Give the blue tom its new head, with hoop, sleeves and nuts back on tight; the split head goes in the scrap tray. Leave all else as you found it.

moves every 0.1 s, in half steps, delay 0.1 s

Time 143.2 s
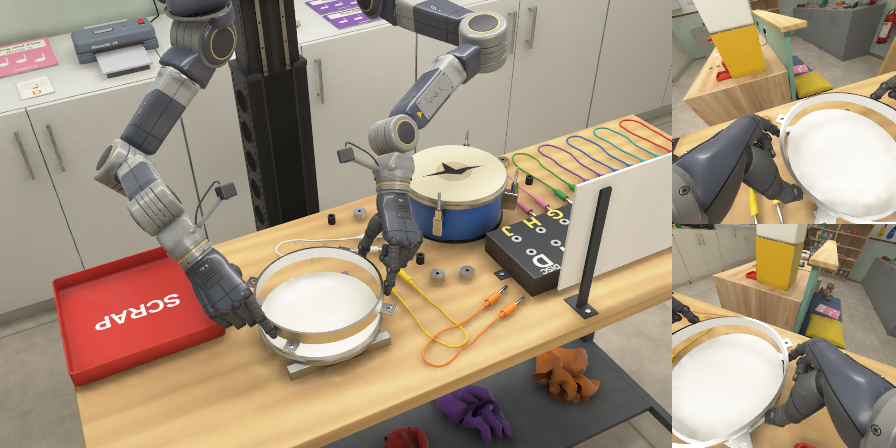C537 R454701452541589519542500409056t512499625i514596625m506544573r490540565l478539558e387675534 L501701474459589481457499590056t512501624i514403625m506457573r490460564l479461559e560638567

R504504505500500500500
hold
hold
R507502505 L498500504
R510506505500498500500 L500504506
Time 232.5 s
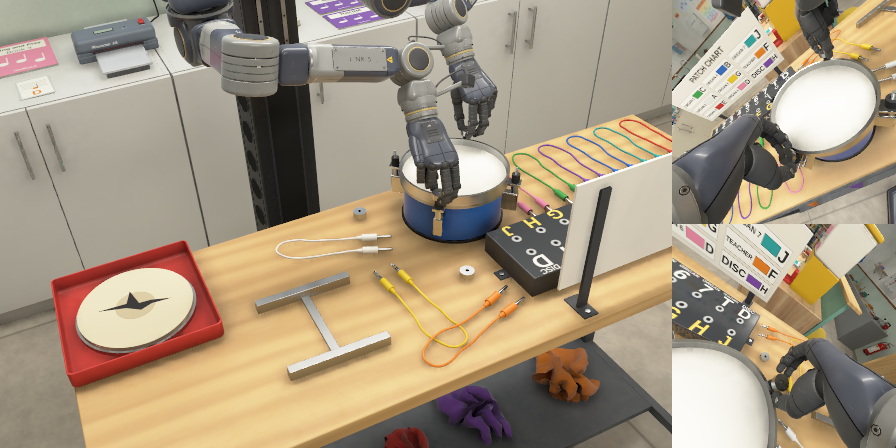C537 R535684512500600499542499409028t513525623i524567625m507568625r490543556l478542551e450615508 L557684569500600501470499596019t516469624i524435625m506435625r490460563l479461557e583624666

R496500501503430500500t501500501i500501500m500501500r500499502e433504481 L498500501498570501500m499511495l501499498
R496500501500430500500r500498506l501498505 L498498501498570501500i498508498r500500497l500500498e496514511
R496500501500430500500t502500501i500502501r500499504l501499503e446502489 L498498501498570501500e507574499
R496498501502428499500r500499507l501499505 L498498501497572500500t500482494m500510496r500499497l500500498e511590482
R497498500500428500500r500499505l501499504e464526492 L497498500497574500500
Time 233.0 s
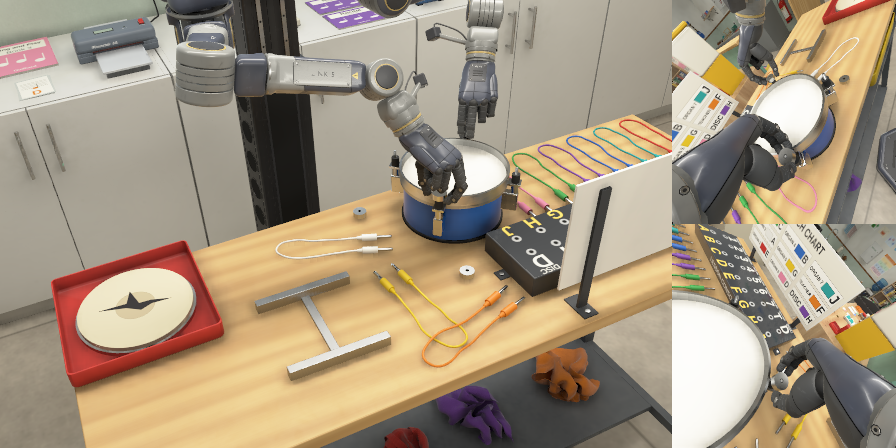C537 R535684512499600500590501456030t514525624i524569625m507569625r490541561l478540555e435616504 L557684569499600501536500593019t516469624i523436625m506435625r490460559l479460554e582633668

R497498500500430500500r500499503l500499504 L497498500500572500500
R496500498500430500500r500500501l500500502 L497498500500570500500r500499499l500499499
R497500500499428498500r500500501e499580496 L496498501500572500500
R497498500499426498500e518598503 L496498501499574498500e527508430
R496500501500420500500 L496498501499580498500r500499499l500499499
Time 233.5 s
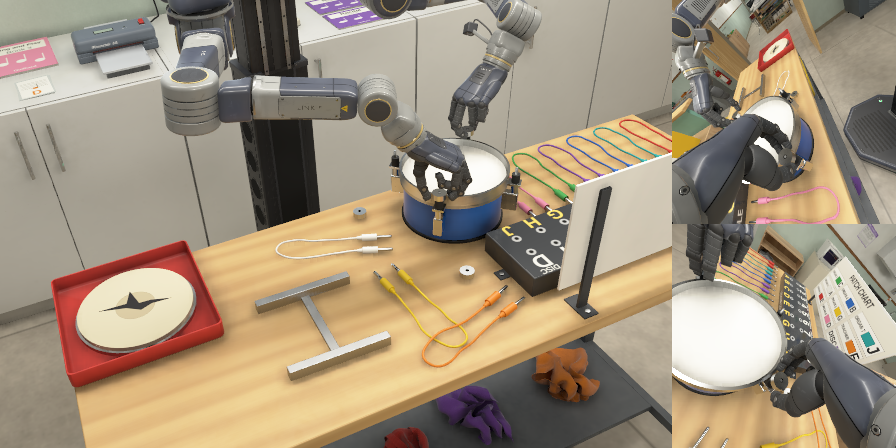C537 R535684512500600500598500521030t515524624i524570626m507570625r490540566l478539559e433634503 L557684569499600500587501550019t516470624i523436625m506435625r490459557l478459552e588639654

R494502500498410501500 L496500501500590500500e526486407
R496500501498400501500 L496498501500600500500e524474395
R498498501500394500500 L496498501499604498500
R497498503500398500500 L496498501499600498500e508462398
R495496504500436500500 L496498501502564499500e504452434
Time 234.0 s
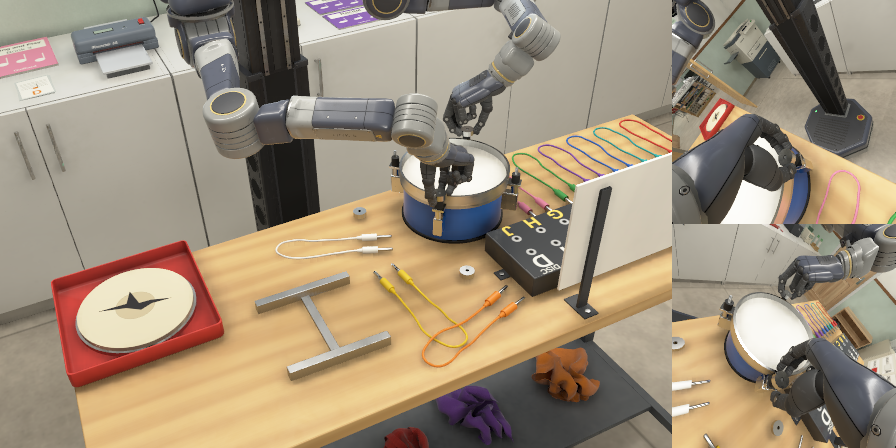C537 R535685512500600500545500589030t515524624i524570626m507570625r490540566l478539560e456637509 L557684569499600499593501465019t516470624i523436625m506436625r490458556l478458551e593633629

hold
hold
R494498500497500500500
Lt499481494m500508497r499499499
Rt500504500i500495500m500496500 Lt499485495i500505498m500506497r500499500
